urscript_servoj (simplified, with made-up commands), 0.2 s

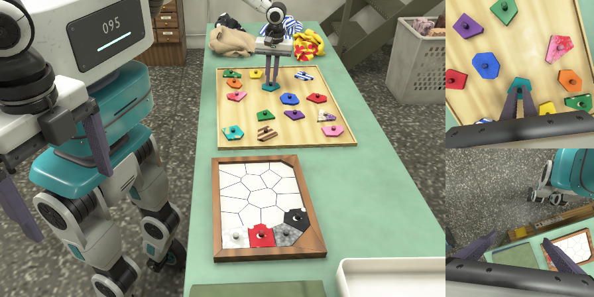R joints 114 75 -84 130 -65 108 -120, 300 -300 310, 0 0 -100, 0 100 0, 128. L joints 60 99 -91 89 96 -60 92, 272 627 34, 0 0 -100, -97 -25 0, 13. Torso joints 401. Base. Camera 662 -503 687, -36 68 -64, 89 46 -2
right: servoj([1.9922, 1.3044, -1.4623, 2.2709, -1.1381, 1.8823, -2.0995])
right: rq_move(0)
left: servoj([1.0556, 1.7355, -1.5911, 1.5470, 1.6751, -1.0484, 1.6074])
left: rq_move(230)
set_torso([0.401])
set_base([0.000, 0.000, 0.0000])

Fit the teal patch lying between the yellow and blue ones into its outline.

right: servoj([1.9923, 1.3070, -1.4620, 2.2719, -1.1381, 1.8824, -2.1010])
left: servoj([1.0728, 1.7682, -1.5391, 1.5911, 1.6618, -1.1153, 1.6107])
left: rq_move(255)
set_base([0.000, 0.000, -0.0001])
